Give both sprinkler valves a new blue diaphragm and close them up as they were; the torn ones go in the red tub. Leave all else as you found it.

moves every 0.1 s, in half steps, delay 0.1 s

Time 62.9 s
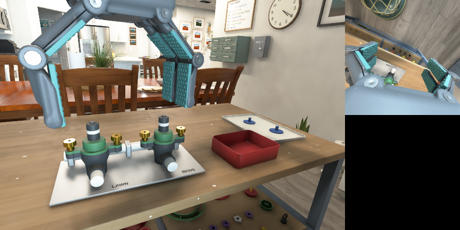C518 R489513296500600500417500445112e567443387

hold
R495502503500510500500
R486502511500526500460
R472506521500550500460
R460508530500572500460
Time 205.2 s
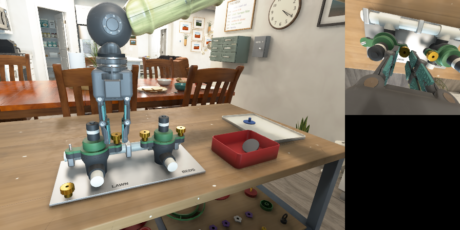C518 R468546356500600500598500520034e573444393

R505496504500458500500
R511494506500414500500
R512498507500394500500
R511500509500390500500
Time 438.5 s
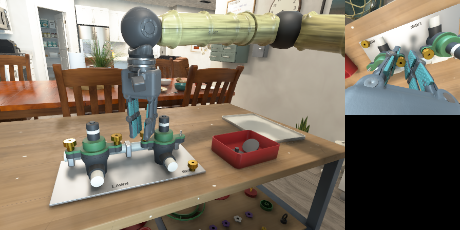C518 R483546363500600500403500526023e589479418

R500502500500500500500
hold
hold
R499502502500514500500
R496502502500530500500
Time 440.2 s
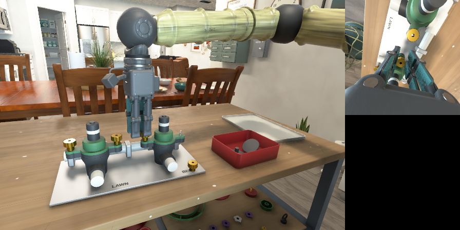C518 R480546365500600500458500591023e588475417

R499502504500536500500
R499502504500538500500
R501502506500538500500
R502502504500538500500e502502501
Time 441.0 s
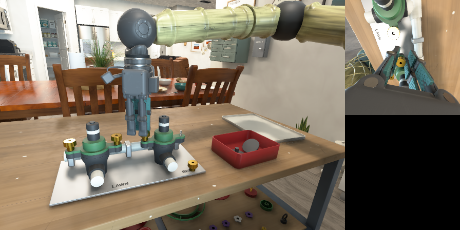C518 R480546367500600500514500599023e588473416

R502502504500538500500
R502502504500536500500
R505502504500536500500
R505502504500538500500
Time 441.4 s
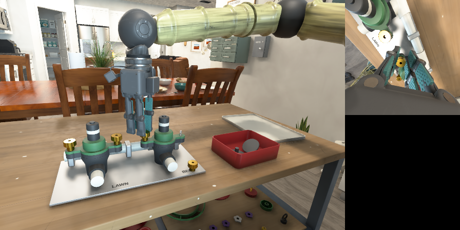C518 R480546368500600500541500591023e588471416

R505502504500538500500
R505502504500538500500
R505502504500538500500
R505502504500536500500
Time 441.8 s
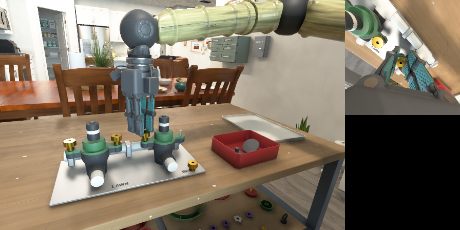C518 R481546369500600500565500576023e589469416

R506502502500536500500e503500503
R506502502500538500500
R506502502500538500500
R506502502500538500500
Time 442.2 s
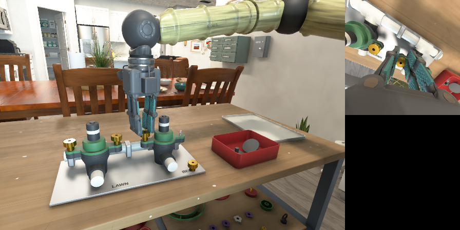C518 R481546370499600500584500555023e590468417

R504502501501538498500
R504502501500536497500
R500500500500494500500
hold
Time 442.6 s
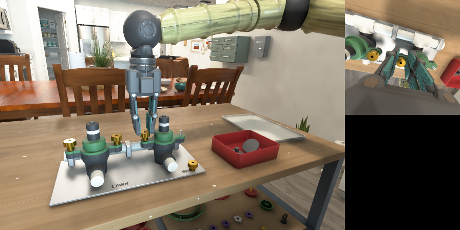C518 R482546370500600500594500534023e591466416

hold
hold
hold
R501500498500510500500
R504500498500520500500
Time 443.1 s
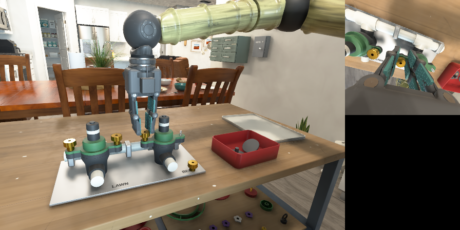C518 R482546370499600500591500541023e591466416

R504500498500516500500
hold
hold
R500500500500500500500
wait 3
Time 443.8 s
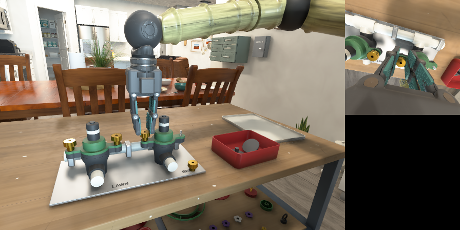C518 R482546370499600500594501534023e591465416

R500500500500500500510
R500500500500500500508
hold
hold
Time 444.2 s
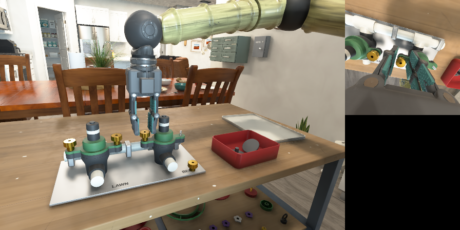C518 R482546370499600500594501534031e591465416

R501498498
R501484498501502498500
R501464498500502497507
R503440497498498499500
R508420499500488500500
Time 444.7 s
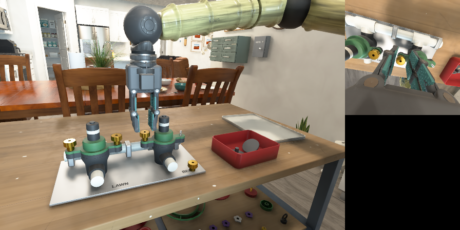C518 R482542370500600500594500533031e591463416

R525430495500466500500
R543454488500444500500
R556488488500426500500e541512526
R560510489500416500500e542528531
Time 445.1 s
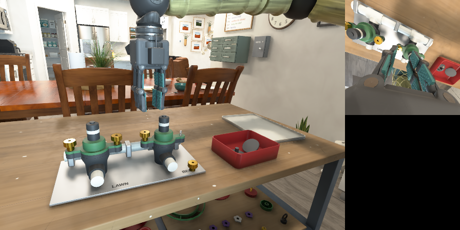C518 R488528369500600500584500554039e597457417

R562522491498414499500e540532530
R560522489498414499500e540528527
R558522488500412500500e535532523
R557522490500412500500e538530523
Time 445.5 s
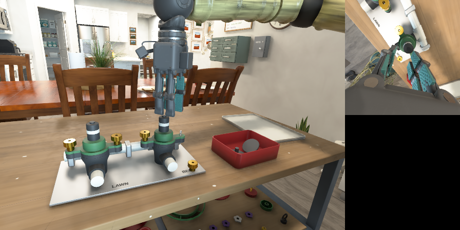C518 R501532366500600500535500594038e606463423

R554524490500414500500e535530520
R553526489500414497500e531534520
R546540491500420497500e529534518
R539558490498430499500e521538515
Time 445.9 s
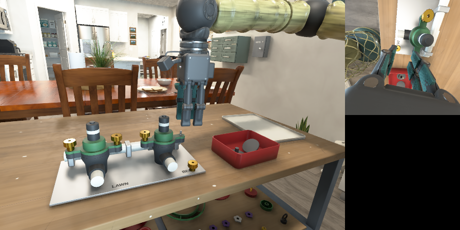C518 R513537364500600500471500596038e614470428

R525574495500454500500e513546513
R510586498500480500500e497554507
R501574498
R500552500
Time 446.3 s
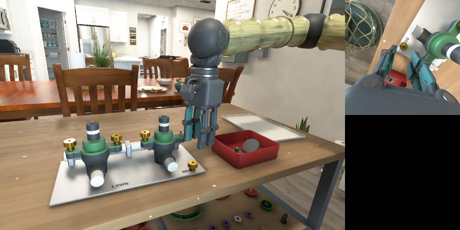C518 R518552363500600500439500579038e616479431

R501524498
R501508498
hold
hold
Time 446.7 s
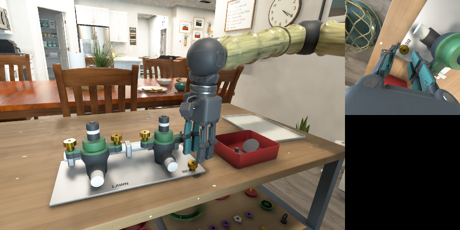C518 R519559363500600500439500579038e616483431

hold
R500512500
R500524500
R500526500
R498520499
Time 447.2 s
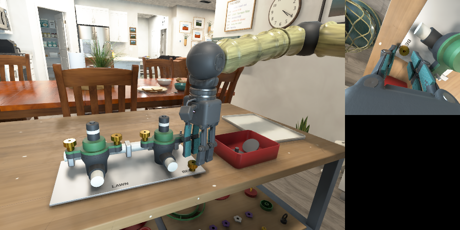C518 R519562363500600500439500580038e615484431

hold
R501504498
R500500500500500500481
R500500500
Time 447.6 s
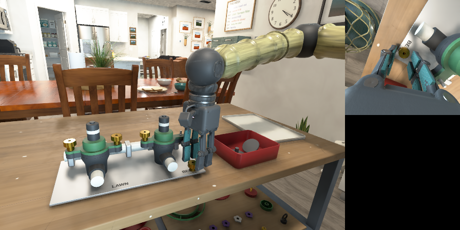C518 R519564363500600500439500580038e615486431

hold
hold
hold
hold
R500484500
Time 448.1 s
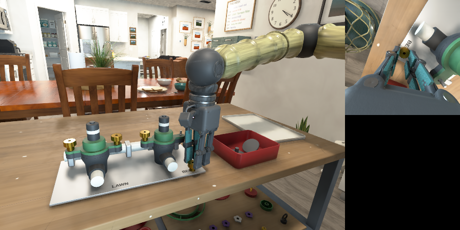C518 R519565363500600500439500580023e615486431

R500464500500498500500
R497440503500490500500e504474498
R492424509500478500500e507468498
R486428520500456500500e507470498
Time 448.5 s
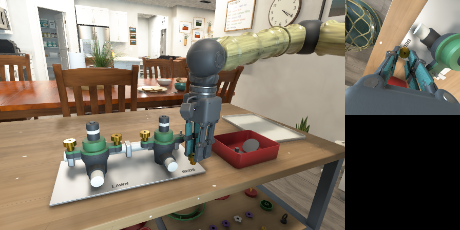C518 R518557363500600500437500578023e616482431

R482440529500436500500e503482497
R478458534500422500500
R474470535500414500500
R472476534500410500500
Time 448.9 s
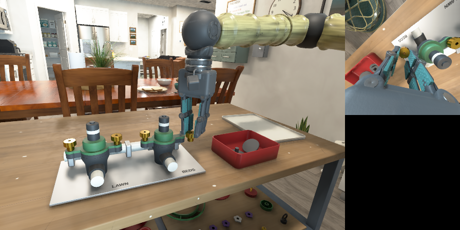C518 R515544369500600500410500543023e617478431

R471476533500408500500e491506498
R472480529502412501500e487512497
R474482525502418501500
R479488519502432501500
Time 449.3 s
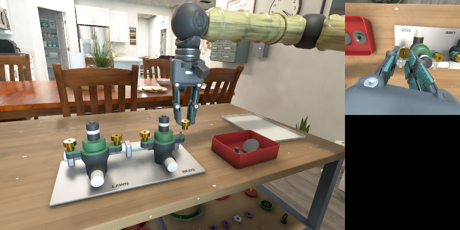C518 R509539376500600499402500478023e616479430

R484496513500448500500
R491510508500470500500
R497518503
R500518500
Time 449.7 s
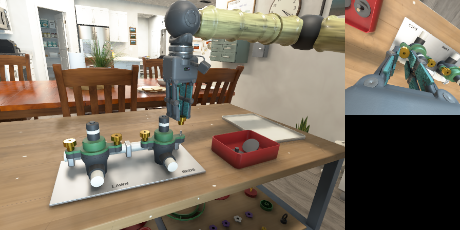C518 R505539379500600500418500442023e614480430

R501514498
hold
R500502500
hold
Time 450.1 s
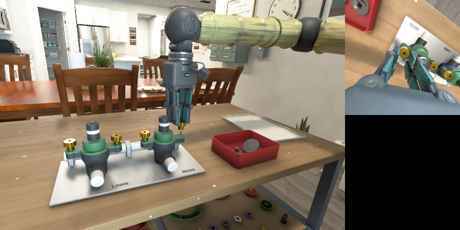C518 R505542379500600500419500442023e614481430

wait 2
R501500498
R501502498
R501504498
R500508500
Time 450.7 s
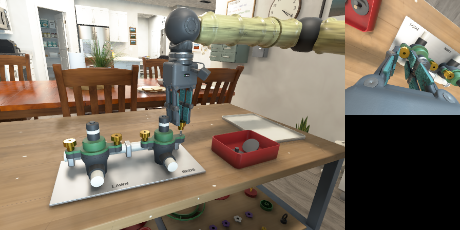C518 R505542379500600500418500442023e614481430

R498510499
R498510499
R500510500
R500510500
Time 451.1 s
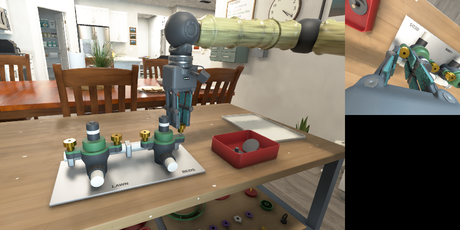C518 R505544379500600500418500442023e614482430

R500508500
hold
hold
R504502501500542500500e507506503
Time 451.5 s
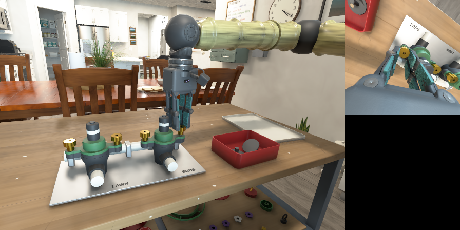C518 R506545379500600500418500442023e614483430

R510500503500586500500
R512500502500604500500
R513500500501604498500e507488501
R513500497501602498500e509492502
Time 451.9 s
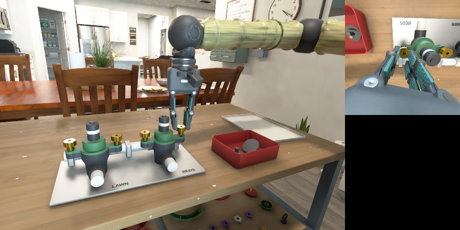C518 R508545380500600500400500499023e616482431

R512500494500600500500
R511500493500600500500
R508500491498600499500
R507500488498600499500e501488498
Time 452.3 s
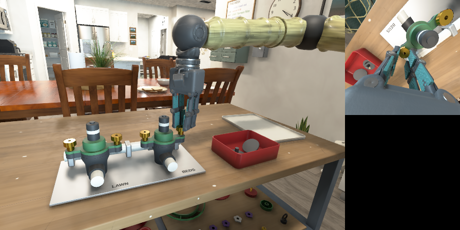C518 R510546379500600500426500567023e618479431

R504500488500600500500e497492497
R503500487498600499500e495488496
R501500486498600499500e494484495
R499500486500600500500e494484495
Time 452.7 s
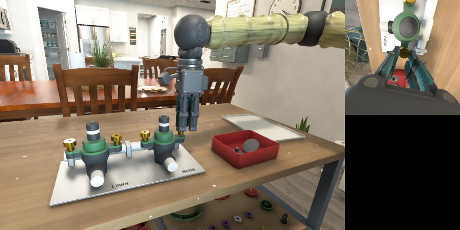C518 R511546377500600500491500600023e618476431

R497500487500600500500e494484495
R494500488500600500500e489484494
R492500488500602500500e488484493
R490500490500604500500e488482493
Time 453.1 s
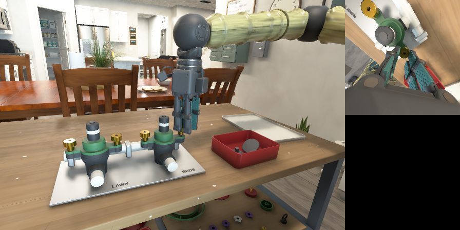C518 R510546374500600500562500579023e616472429

R488500493500604500500
R489500494500592500510
R493500497500556500508
R498500499500508500500
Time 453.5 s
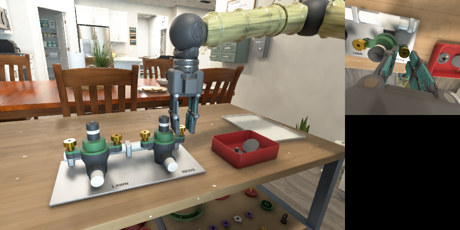C518 R508546373500600500598500521034e613468427

R506498502500454500500e508514506
R510496503500414500500
R511496506499398502500
R508498509500396500500e515522510
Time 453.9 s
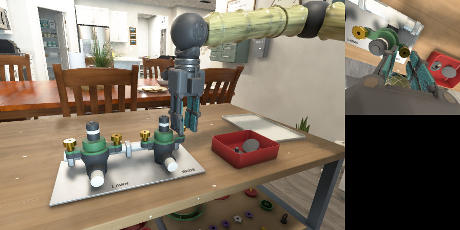C518 R510545373500600500582500557031e614469428

R507500511500396500500e509526508
R506502512500398500500e508522506
R504498511500400500500e511514506
R501498511500400500500e506516505
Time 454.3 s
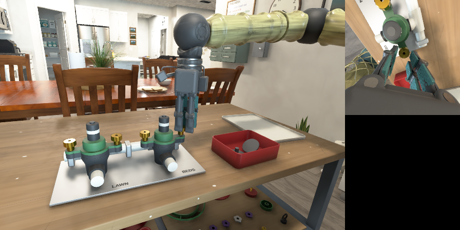C518 R511545376500600500519500598031e617474430

R498500512500402500500e506516505
R496500512500400500500e500518503
R494500511500400500500
R494498508500400500500
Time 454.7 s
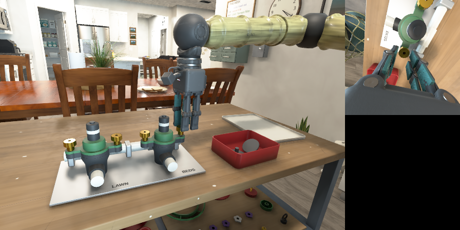C518 R511545378500600500448500585031e618478431

R491500505500400500500
R489500504500400500500e494514501
R487500503500398500500e490520500
R487500503500398500500e488518498
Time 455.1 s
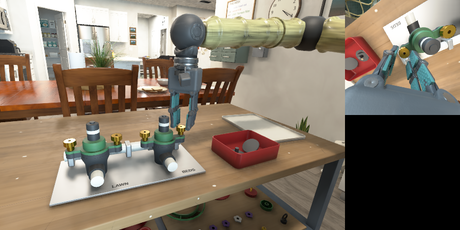C518 R509545380500600500404500527031e617480431

R487500500500396500500e487512497
R488502496500396500500e487514497
R491502495500416500488
R494502498500452500500
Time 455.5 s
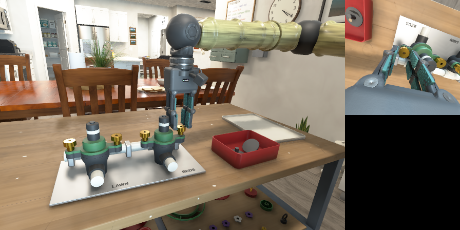C518 R506545379501600500411500454031e614483431

R500500500502502501500
R506500502502556501500
R510500503500592500500
R512500502500604500500e515490504
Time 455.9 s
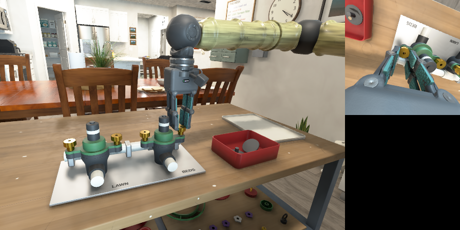C518 R506545380500600500405500467024e615483430

R513500500500604500500e509496502
R513500497500602500500
R512500494500600500500
R511500493498600499500
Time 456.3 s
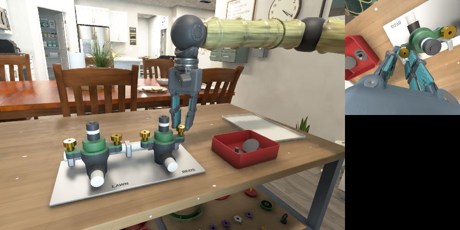C518 R509545380499600500410499543024e617481431

R508500491498600499500e503490500
R508500491498600499500e503492500
R504500488498598499500e495488496
R503500487500600497500e495484496
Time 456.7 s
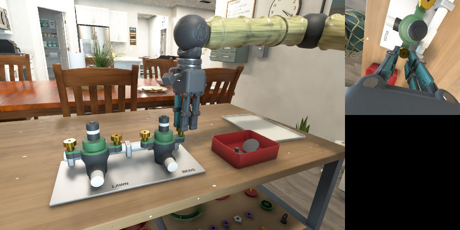C518 R511545378499600500462500593023e618478431

R501500486500600500500e494484495
R500500487500600500500e494484495
R497500487498600499500e489486494
R494500488498602499500e489484494
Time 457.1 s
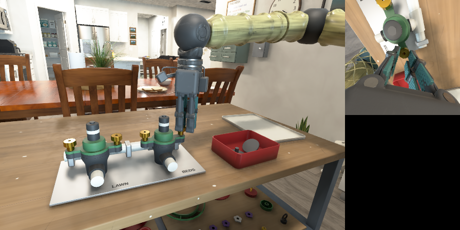C518 R511545375500600500535500594023e617474430

R492500488500604500500e488482493
R490500490500602500500e486482491
R489500491500602500510e489478491
R492500494500580500508e492484494
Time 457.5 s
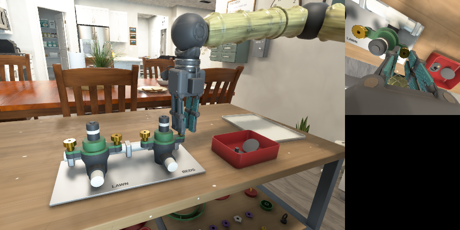C518 R509545373500600500590500543023e614470428

R495498496500540500500
R500498500500486500500
R507498503500434500500
R511496506500404500500e515520510
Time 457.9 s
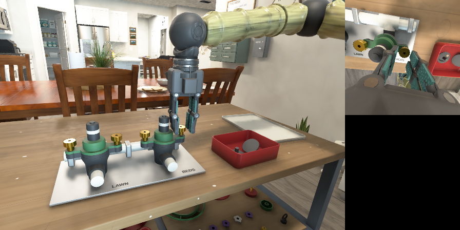C518 R509545373500600500595500530031e613468427

R509496508500396500500e517522511
R508500509500398500500e511524509
R505500509498398499500e509522508
R504500511498400499500e512516507
